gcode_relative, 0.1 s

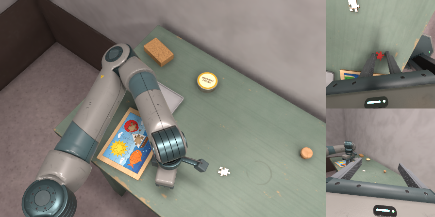R 659 -112 322, 6 100 -7, 100 -6 4, 128. L 378 309 13, 0 0 -100, -33 -95 0, 37. Camera 354 32 995, 3 46 -89, 99 -12 -3

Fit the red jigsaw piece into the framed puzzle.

T2 G91 G1 X-0.4 Y-0.2 Z0.0 A0.0 B0.0 C0.0 S34.2
